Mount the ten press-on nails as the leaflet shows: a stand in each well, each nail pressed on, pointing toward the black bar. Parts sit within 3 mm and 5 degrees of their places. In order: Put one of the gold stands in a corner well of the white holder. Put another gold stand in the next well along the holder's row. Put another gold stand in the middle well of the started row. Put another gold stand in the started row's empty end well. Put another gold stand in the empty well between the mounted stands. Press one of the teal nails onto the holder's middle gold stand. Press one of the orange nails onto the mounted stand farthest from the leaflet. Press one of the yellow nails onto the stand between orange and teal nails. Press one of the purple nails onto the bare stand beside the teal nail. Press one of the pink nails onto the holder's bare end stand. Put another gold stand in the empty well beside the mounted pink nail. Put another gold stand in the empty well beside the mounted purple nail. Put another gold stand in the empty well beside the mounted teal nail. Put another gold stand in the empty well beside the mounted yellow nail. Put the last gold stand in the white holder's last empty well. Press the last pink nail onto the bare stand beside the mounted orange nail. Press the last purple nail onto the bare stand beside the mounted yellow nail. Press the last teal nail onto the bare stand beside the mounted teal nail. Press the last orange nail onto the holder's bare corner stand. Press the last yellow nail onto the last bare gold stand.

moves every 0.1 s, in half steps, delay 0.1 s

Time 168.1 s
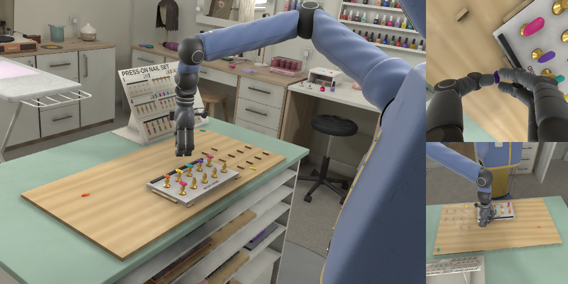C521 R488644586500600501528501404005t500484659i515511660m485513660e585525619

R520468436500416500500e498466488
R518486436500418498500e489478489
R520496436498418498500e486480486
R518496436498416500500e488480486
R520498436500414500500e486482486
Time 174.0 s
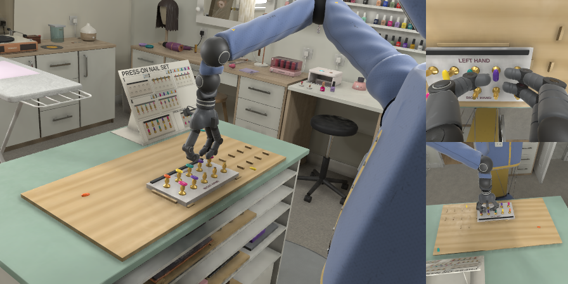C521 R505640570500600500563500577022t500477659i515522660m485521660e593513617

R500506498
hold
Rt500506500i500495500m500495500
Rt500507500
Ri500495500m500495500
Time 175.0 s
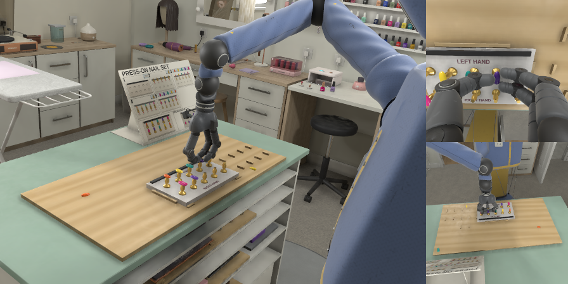C521 R505642570500600500563500578006t500485659i515513660m485513661e592514618

Rt500499499i500495500m500500499
Rt500502498i500499499m500497498
hold
R500498498502494500500t500504498
R500498498502490500500
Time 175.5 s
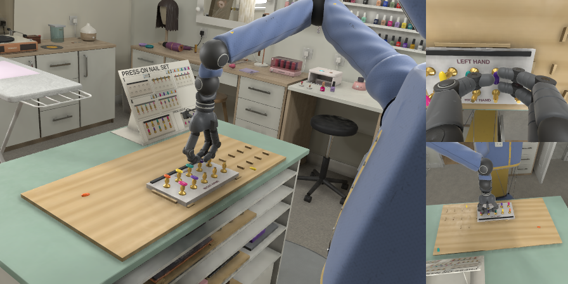C521 R505642570500600500563500578005t500484659i515510660m485512660e592514618

R501498496500492500500
Rt500502499m500498499
Rt500501500m500499500
Rt500499500i500501500m500501500
Rt500497500i500502500m500502500
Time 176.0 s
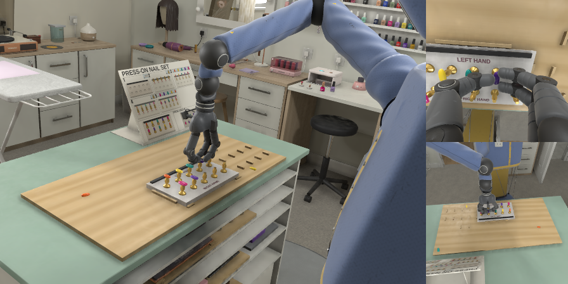C521 R505642570500600500559500581004t500485659i515511660m485513660e592513617

Rt500496500i500504500m500504500
Rt500495500i500505500m500505500
Rt500493500i500509500m500508500
Rt500496499i500508500m500506500
hold
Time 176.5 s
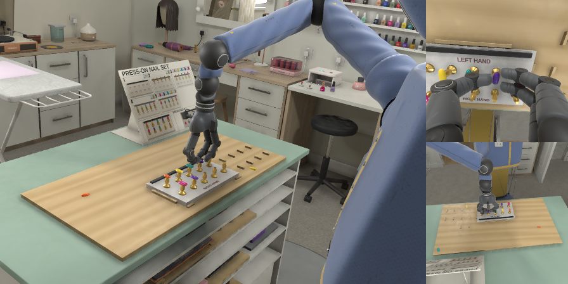C521 R505642570500600500559500581015t500479659i515516660m485518660e592513617

hold
hold
hold
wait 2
R502498498500512500500
R502498496500524500500t500506500i500496500m500495500
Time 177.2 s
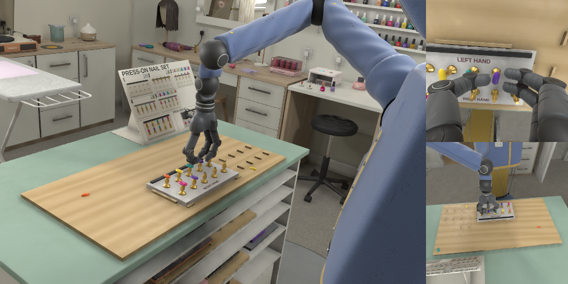C521 R505642570500600500559500581022t500477658i515522660m485522660e592513617

R502498496500518500500t500507500i500495500
R500498498i500495500m500495500
Ri500495500m500495500
Rt500502500i500495500m500495500
Rt500502500i500495500m500495500
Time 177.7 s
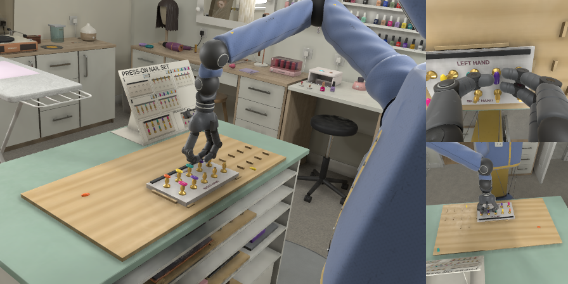C521 R505642570500600500567500574009t500484658i515516660m485515660e592514618

Rt500503500i500495500m500495500
Rt500499500i500495500m500499500
Ri500495500
Rt500501499i500500499m500498499
R502498498500498500500t500503498m500497498
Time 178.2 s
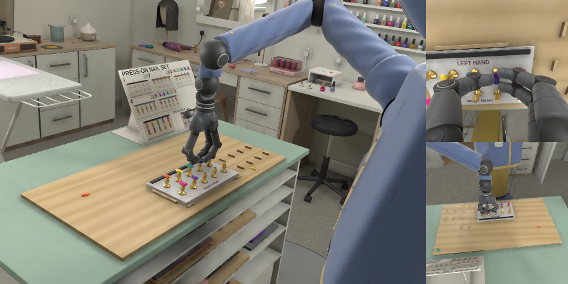C521 R505642570500600500567500574005t500483659i515509660m485512661e592514618

R501498496500488500500t500503499m500498499
R501498496502478500500i500499500m500497499e497490496
R500498498502484500500i500499500
R500498498500494500500i500499500m500498499
Rt500501500m500499500
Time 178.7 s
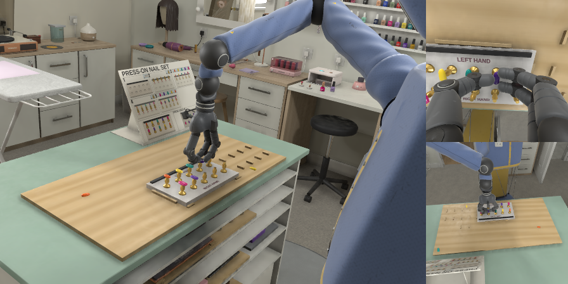C521 R505642570500600500559500581005t500484659i515510660m485512661e592513617

Rt500499500i500501500m500501500
Rt500497500i500503500m500503500
Rt500496500i500504500m500504500
Rt500494500i500508500m500508500
Rt500495500i500509500m500508499
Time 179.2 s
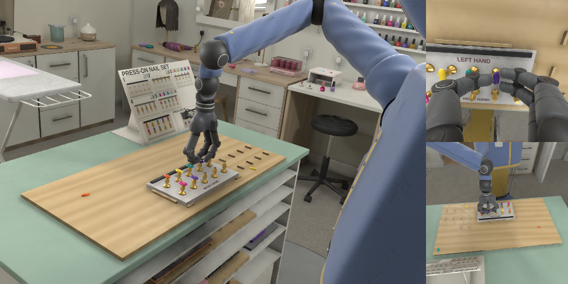C521 R505642570500600500559500581011t500481659i515513660m485515661e592513617

Rm500506499
hold
Rm500501500
hold
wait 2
R501488504500504500500
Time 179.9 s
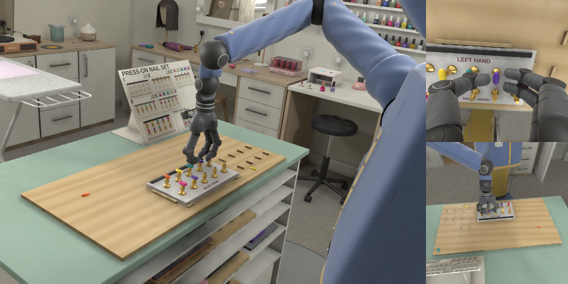C521 R505642570500600500559500581023t500477659i515521660m485522660e592513617

R500478514500512500500
R499470536500532500500
R500468563500550500500
R501478585500568500500e542506515
R500492595500576500500e536514515
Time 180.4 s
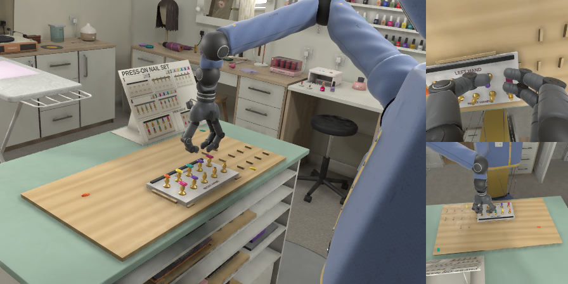C521 R505636580500600499579500561023t500477659i515521660m485522660e598513619

R497498600502580500500e532520516
R499498601502582500500e530524516
R499496601502582500500e527522513
R499498601500580500500e519520510
R497498600500580500500
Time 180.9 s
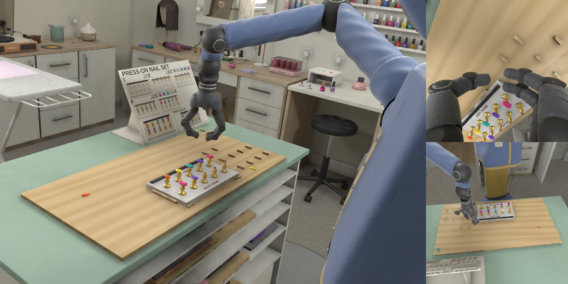C521 R505636608500600499599500489023t500477659i515521660m485522660e607518623

R499498601502582500500
R499498601502582498500
R497496600502580500500e499514504
R499498601502580500500
R499496601504580501500
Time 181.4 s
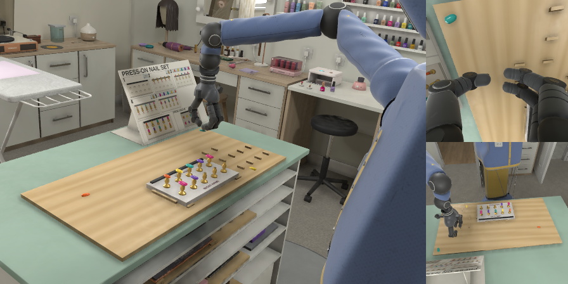C521 R505636636500600499564499423023t500477659i515521660m485522660e610524626

R497498600502580498500
R498500598502580498500
R498512595502578500500e474522501
R499526591504574501500e470526500
R499544570504558501500e471536502
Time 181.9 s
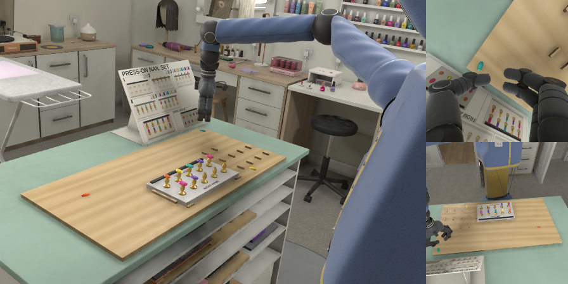C521 R505638664500600499493499400023t500477659i515521660m485522660e605530626

R498556546502538500500e475540503
R499546522502520500500e486528502
R499528506
R500510498
hold
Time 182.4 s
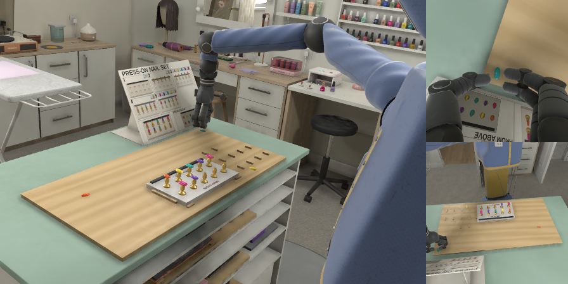C521 R505649673501600500468500405023t500477659i515521660m485522660e600537627

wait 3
R500496498
hold
R501496496
R501496496
hold
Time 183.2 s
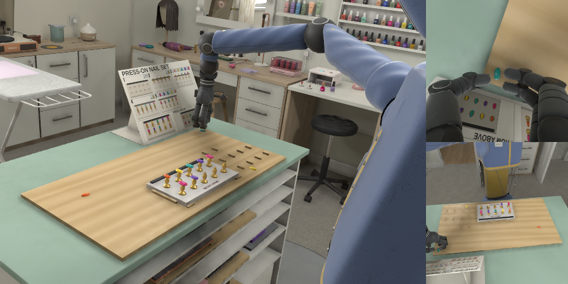C521 R505649673500600500469500405023t500477659i515521660m485522660e600537627

hold
R501500496500502500500t500504500i500496500m500496500
R501506496t500502499i500499500m500499499
R501510496500502500500t500502499i500499500m500498499
R501514496500504500500
R501514496t500501500i500499500m500498500
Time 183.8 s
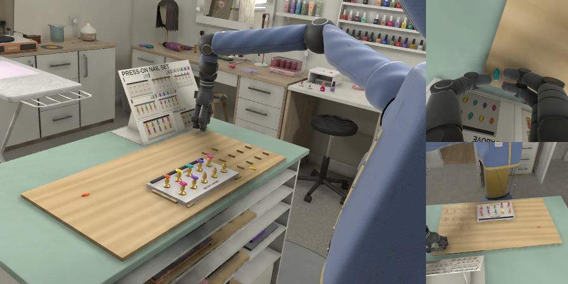C521 R505651673500600500468500405018t500479658i515520660m485520659e600538627

R500510498t500501500
R500504498m500499500
R501502496t500499500
Rt500501500i500499500m500499500
Rt500500501m500500501
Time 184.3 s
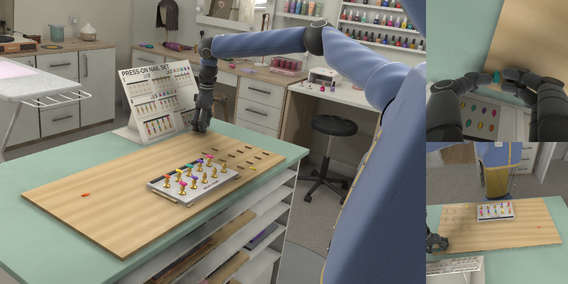C521 R505654672500600500466500406016t500480658i515519660m485519659e600540627

Rt500501500m500499500
Rt500505500i500496500m500496500
Ri500496500m500495500
Ri500496500
Rt500503500i500495500m500496500
Rt500500501m500499500
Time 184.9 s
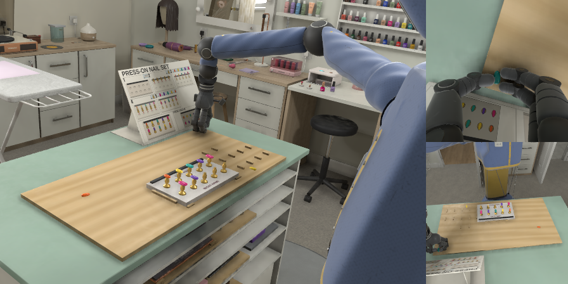C521 R505654672500600500466500406008t500484658i515515660m485514660e600540627

Rt500498500i500495500m500501500
Rt500500499i500500499m500499499
Rt500502498i500500499m500498499
Rt500502499
hold
